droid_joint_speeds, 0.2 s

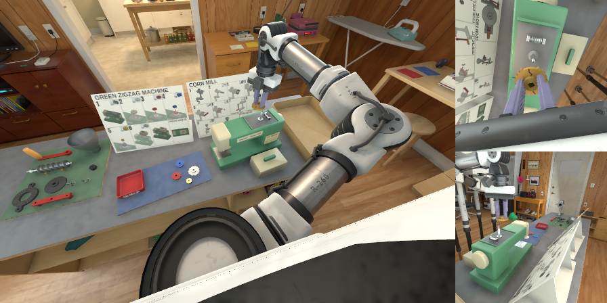R joints 76 104 -83 85 -76 97 -109, 715 -298 294, 1 0 -100, -87 -49 -1, 21. Torso joints 648. Base. Camera 241 -21 671, 57 -17 -80, -29 -96 0

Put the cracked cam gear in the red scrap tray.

[-0.04, 0.04, 0.08, 0.57, 0.11, -0.07, 0.62, 1.00, 0.000, 0.000, 0.000, 0.00]
